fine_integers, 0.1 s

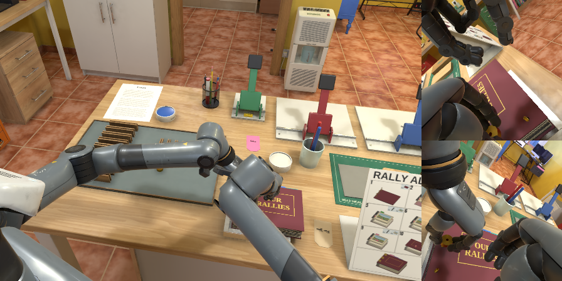R 561 -179 187, -1 0 -100, 100 -8 -1, 30, tips 16 23 123, 26 70 125, 6 70 125, -13 40 67. L 611 -105 110, 2 3 -100, -33 94 2, 14, tips 17 -32 124, 25 -60 125, 6 -65 124, -14 -43 56. Base. Camera 12 -329 870, 66 37 -65, 50 -86 3
56076,-17941,18703,-23007,-21296,148,3003,1632,2341,12321,2562,6997,12469,560,6990,12453,-1309,4008,6676,61056,-10541,10986,-5235,30746,379,1430,1697,-3175,12359,2472,-6048,12452,560,-6463,12439,-1356,-4277,5618,0,0,0

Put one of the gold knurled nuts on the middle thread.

56074,-17935,18709,-23036,-21270,141,3057,1638,2321,12323,2523,6994,12469,560,6966,12451,-1332,4016,6599,61107,-10436,10497,-5242,30739,376,50,1807,-4322,12045,2470,-5612,12316,560,-5726,12168,-1336,-4287,5620,-5,1,1
